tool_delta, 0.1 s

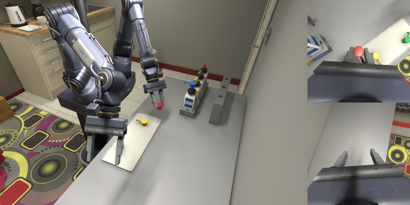R -143 457 321, -9 79 -61, -99 0 14, 72. L 32 606 759, 26 80 -54, -90 0 -44, 32. Base. Camera 722, 0 62 79, 100 0 0

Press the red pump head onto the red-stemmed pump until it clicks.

R500500500 L498452475502500498468 B500500500
